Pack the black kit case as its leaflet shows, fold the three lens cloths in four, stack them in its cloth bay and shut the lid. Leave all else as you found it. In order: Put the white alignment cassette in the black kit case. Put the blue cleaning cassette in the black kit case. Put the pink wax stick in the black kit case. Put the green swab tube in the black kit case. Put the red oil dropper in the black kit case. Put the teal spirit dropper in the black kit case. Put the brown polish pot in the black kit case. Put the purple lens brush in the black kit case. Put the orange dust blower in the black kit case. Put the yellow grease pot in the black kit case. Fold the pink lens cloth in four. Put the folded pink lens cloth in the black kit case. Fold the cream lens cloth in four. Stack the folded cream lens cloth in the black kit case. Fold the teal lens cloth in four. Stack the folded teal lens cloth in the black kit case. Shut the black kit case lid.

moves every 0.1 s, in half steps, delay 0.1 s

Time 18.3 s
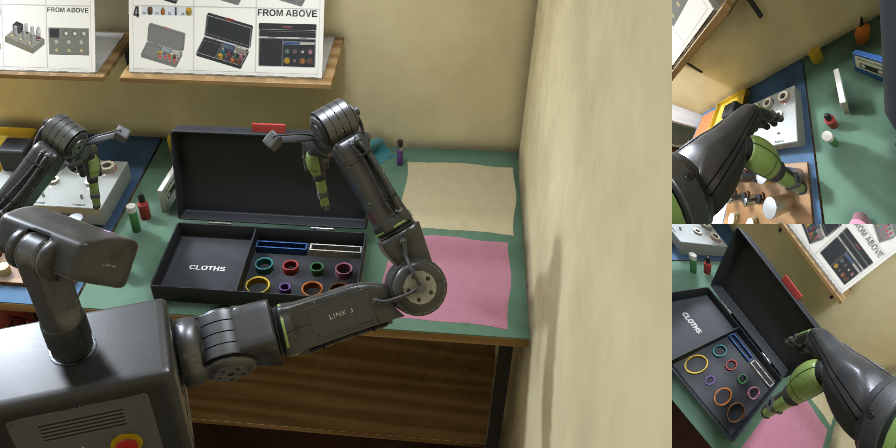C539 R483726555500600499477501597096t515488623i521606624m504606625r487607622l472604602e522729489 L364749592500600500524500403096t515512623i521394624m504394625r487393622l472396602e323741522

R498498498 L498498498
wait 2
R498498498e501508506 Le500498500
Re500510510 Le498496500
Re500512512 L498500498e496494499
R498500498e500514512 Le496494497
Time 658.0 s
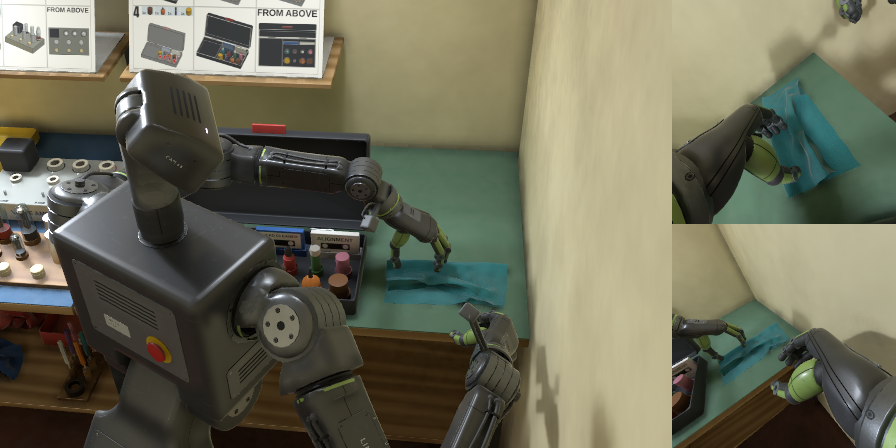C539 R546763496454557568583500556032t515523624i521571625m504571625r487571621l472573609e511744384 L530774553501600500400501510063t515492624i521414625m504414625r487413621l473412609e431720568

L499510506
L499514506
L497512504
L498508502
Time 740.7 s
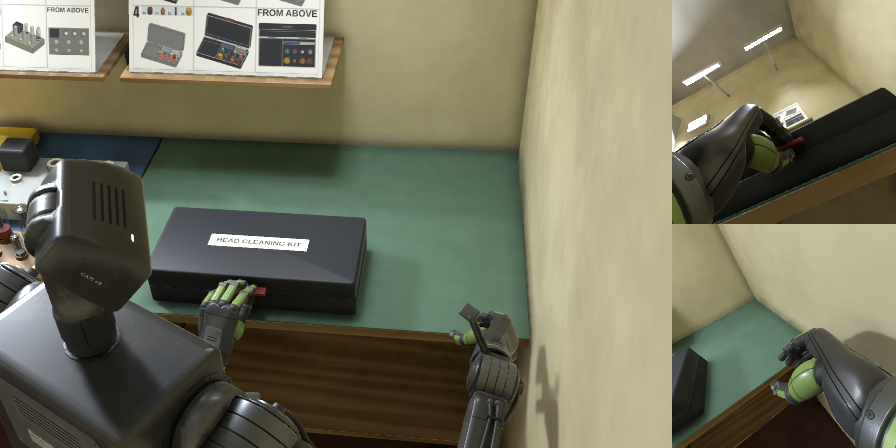C539 R546763496454557568582500557032t515523624i521571625m504571625r487571621l472573609e522755381 L448768529537506593499600494008t515466624i522442626m505443625r488442621l472448609e361761500

Lm500497501
Lt500503500i500494500m500495501r500497501l500493500
Li499496499m499494500l500491500
Lr500497501
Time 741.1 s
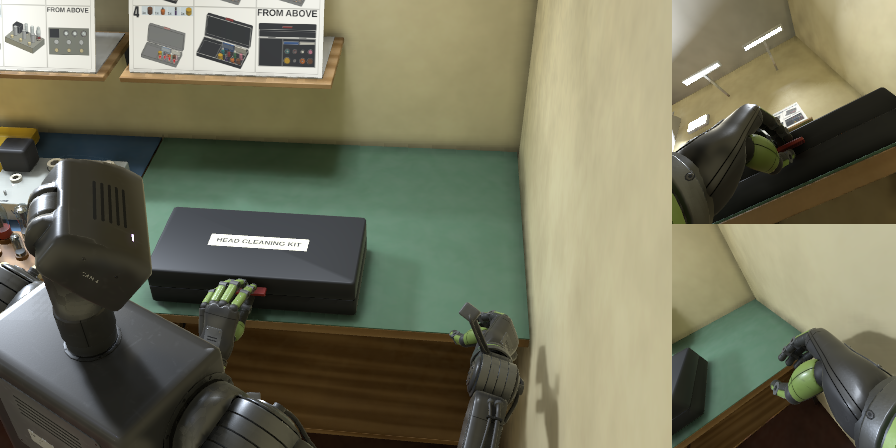C539 R546763496454557568582500557032t515523624i521571625m504571625r487571621l472573609e522755381 L448768529537507593499600493012t515467624i522440626m505440625r488440621l472444609e361761500

Lm499496500r500497501l501495500
Lt500503501i500498500m500497501r500494501l501495500
Lr500493501
Lt500505500i500496500m500495500r500491500l500494500
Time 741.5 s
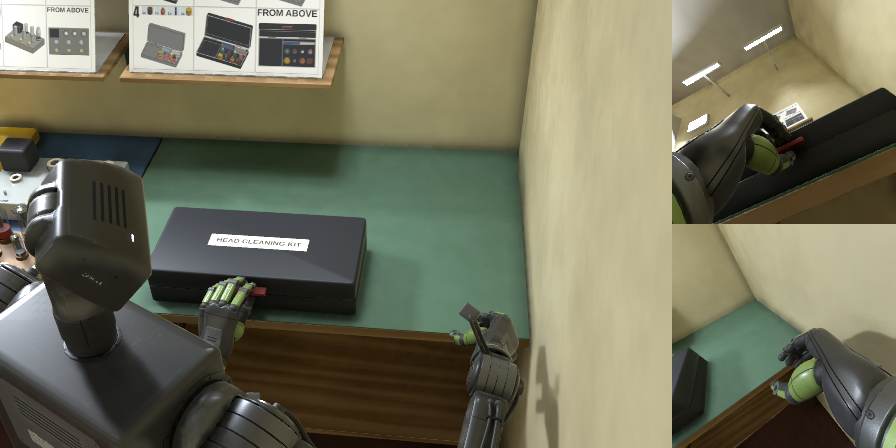C539 R546763496454557568582500557032t515523624i521571625m504571625r487571621l472573609e522755381 L448768529537506593499600493019t515470624i521436625m504435625r488438621l472435609e361761500

Lm500495500r500492500
L498498500t500504500i500496500m500494500r500491500l500496500
L497496493
L496496489t500503500i500497500m500496500r499494501l500498500
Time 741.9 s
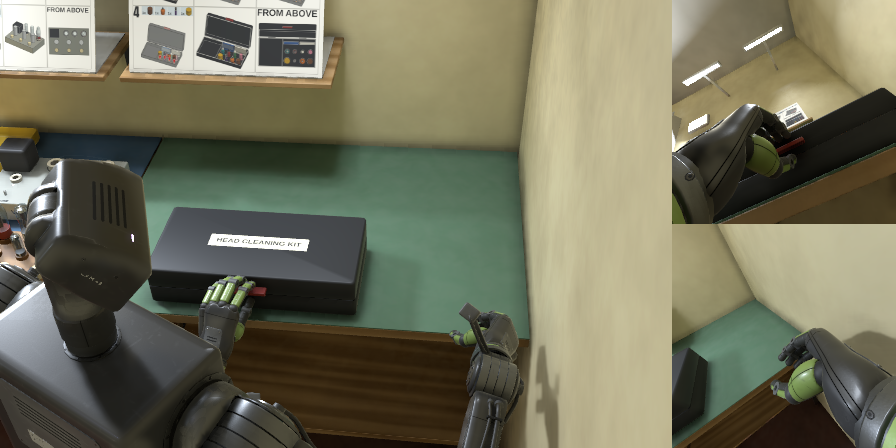C539 R546763496454557568582500557032t515523624i521571625m504571625r487571621l472573609e522755381 L448768529537506593499600494028t515474624i521432625m504430625r488429621l472429609e361761500

L495498483m500501500r500501500l500498500
L495498479t500503500i500497500m500500501r500502500l500497500
L495492479498500500500m500501500
L495484483494500501500t501505500i500495500m500496500r500497500l500495500
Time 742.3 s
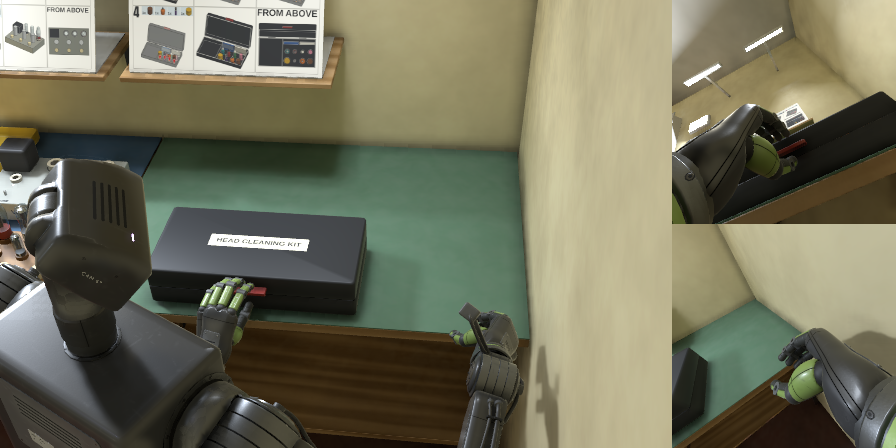C539 R546763496454557568582500557032t515523624i521571625m504571625r487571621l472573609e522755381 L447768526537507593499600493034t514477624i521429625m504428625r488426622l472427609e361761499

L494474487488500502500r500497500
L495464491482500501500t500505500i500495500m500495500r500496500l500495500
L496456497477500502500t500505500i500495500m500495500r500496500l500495500
L498450502475500502500t500505500i500495500m500495500r500495500l500495500
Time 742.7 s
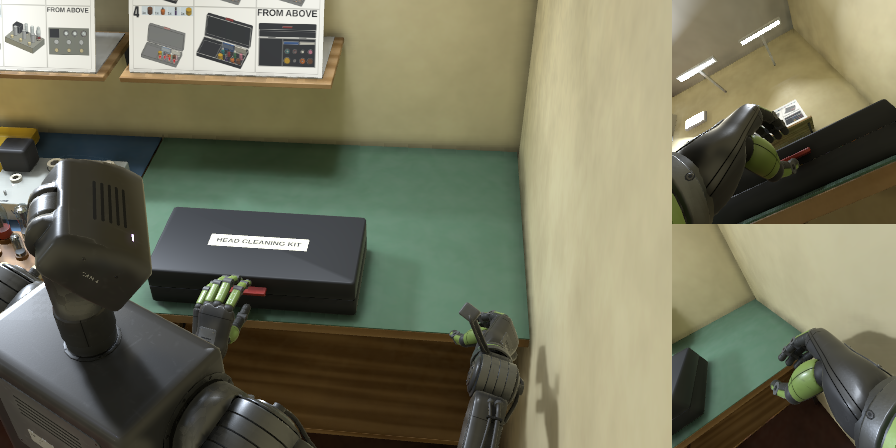C539 R546763496454557568582500557032t515523624i521571625m504571625r487571621l472573609e522755381 L446763523537515592498599484043t515482624i521424625m504424625r488424622l472422609e358761499

L499448504473500504500t500505500i500495500m500495500r500495500e494486515
L501448504471500504500t500505500i500496500m500496500r500495500l500496500e501486516
L501448506469500503500t500505500i500496500m500496500r500496500l501498500e506490515
L501448508469500503500t500505500i500496500m500496500r500495500l500495500e512492514
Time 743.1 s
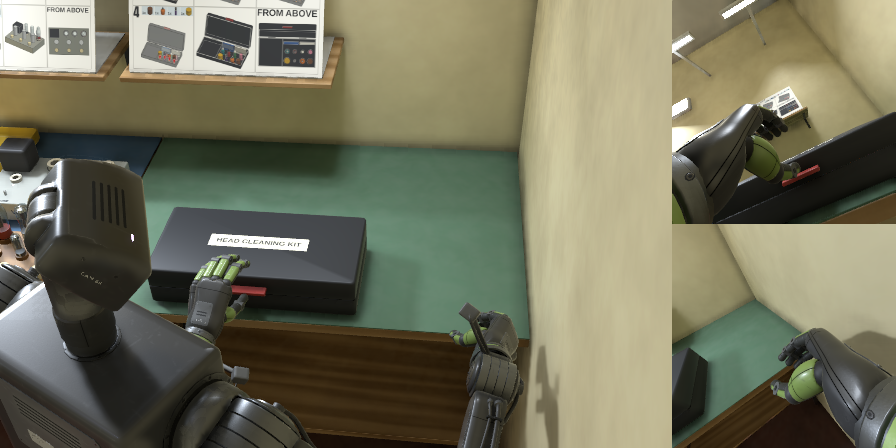C539 R546763496454557568582500557032t515523624i521571625m504571625r487571621l472573609e522755381 L447754524536535587495593465055t515488624i521418625m504418625r488418622l472416609e357758502

L503448507469500503500t500504500i500496500m500496500l501498501e520494515
L503448505469500503500t500504500i500496500m500496500r500496500l500496500e532494517
L503446505469500503500e540498516
L504446503469500503500t500502500i500498500m500498500r500498500l500497499e549506508
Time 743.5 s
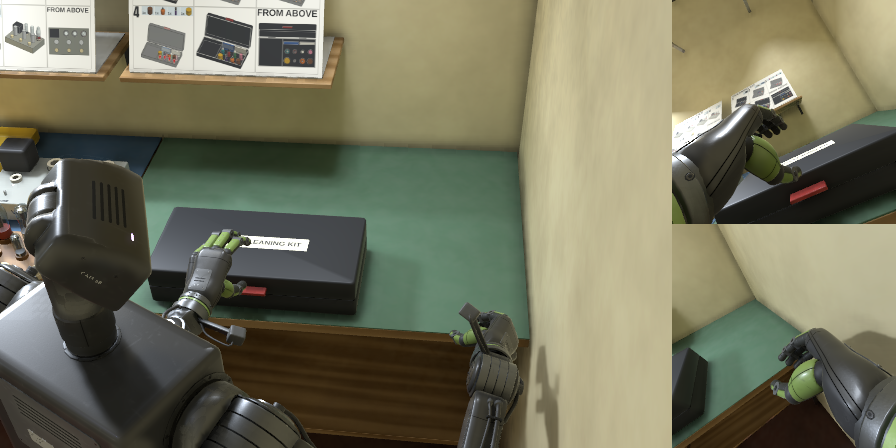C539 R546763496454557568582500557032t515523624i521571625m504571625r487571621l472573609e521755381 L447744525535555576493582444065t515493624i521413625m504413625r488413622l473411609e361757505

L504450503471500504500e555512497
L502456500475500504500t500501500i500499500m500499500r500499500e556516489
L500468500483500503500e547514487
L500480500492500501500e532510491
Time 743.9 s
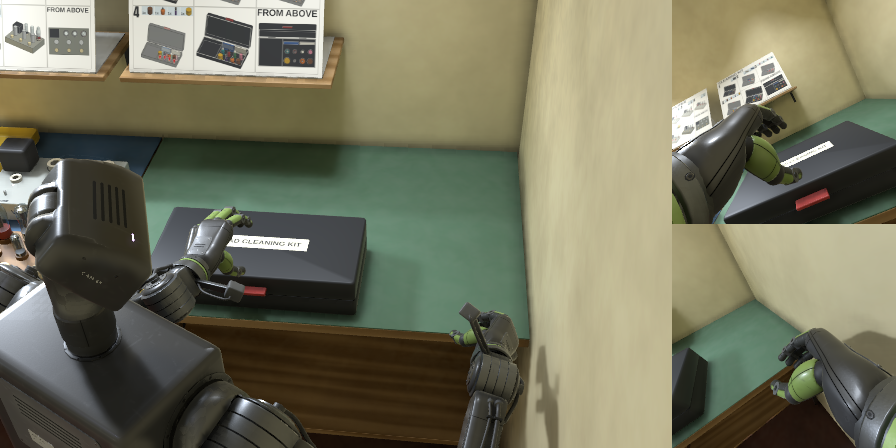C539 R546763496454557568582500557032t515523624i521571625m504571625r487571621l472573609e522755381 L449734525533571562490568427069t515495624i521411626m504411625r487411622l473409608e372759505

L498490500496500499500e517506497
L498496500e506502499
hold
hold
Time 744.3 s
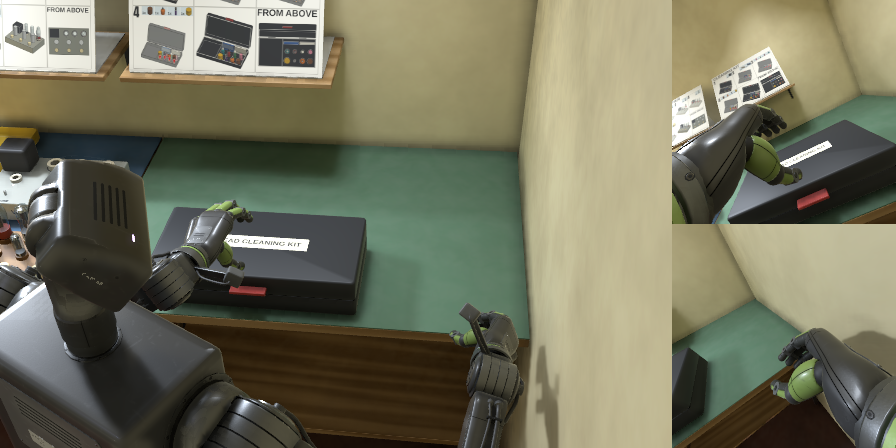C539 R546763496454557568582500557032t515523624i521571625m504571625r487571621l472573609e522756381 L449732525533574558490564424069t515495624i521411626m504411625r487410622l473409608e377760504

hold
hold
L496500499
L496500501
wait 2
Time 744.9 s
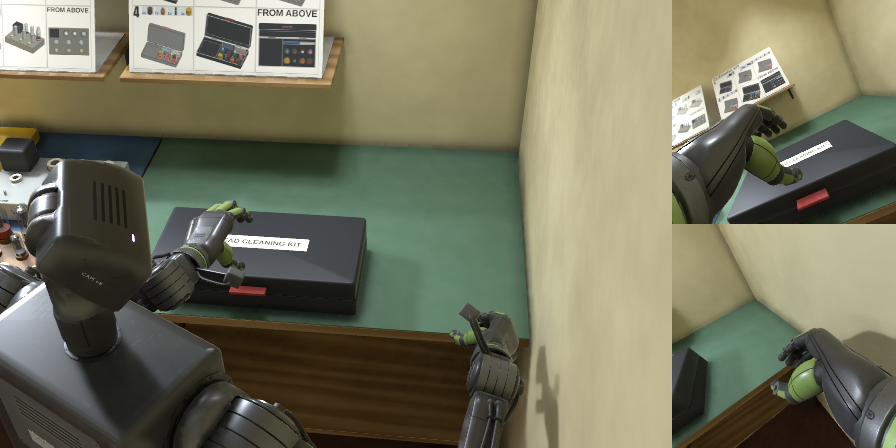C539 R546763496454557568582500557032t515523624i521571625m504571625r487571621l472573609e522756381 L449732525533574559490564424069t515495624i521411626m504411625r487410622l473409608e376760504

hold
hold
hold
hold
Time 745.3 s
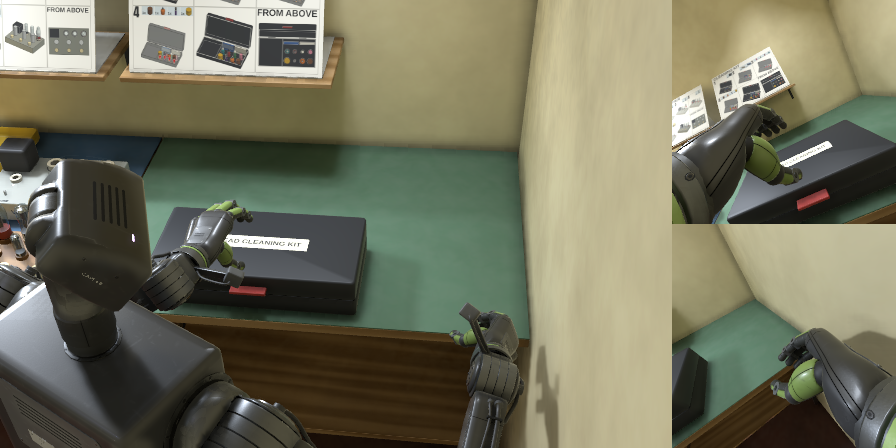C539 R546763496454557568582500557032t515523624i521571625m504571625r487571621l472573609e522756381 L449732525533574559490564424069t515495624i521411626m504411625r487410622l473409608e376760504

hold
hold
hold
hold
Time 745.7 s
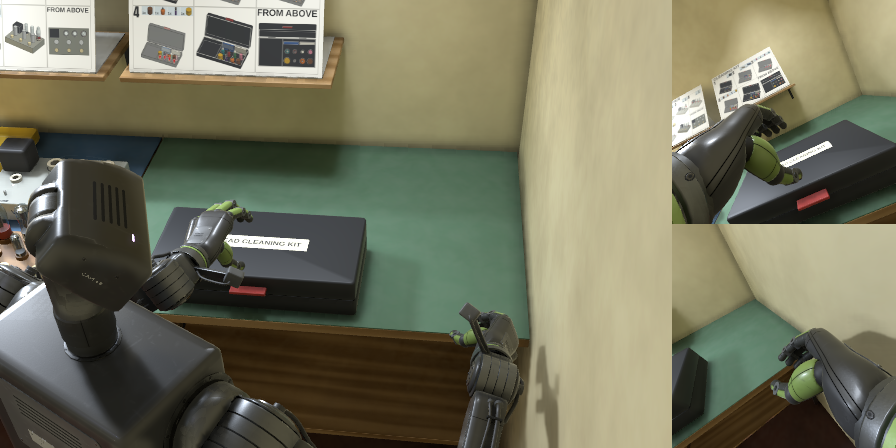C539 R546763496454557568582500557032t515523624i521571625m504571625r487571621l472573609e522756381 L449732525533574559490564424069t515495624i521411626m504411625r487410622l473409608e376760504

done
